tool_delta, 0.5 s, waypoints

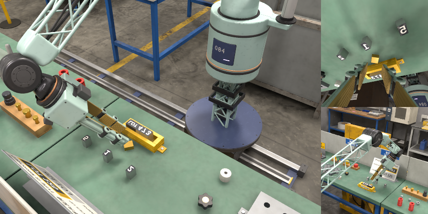R -147 659 621, 58 80 16, -25 0 97, 44. Camera 735, -2 67 75, 100 3 0

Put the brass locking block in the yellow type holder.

R520499530500500500500
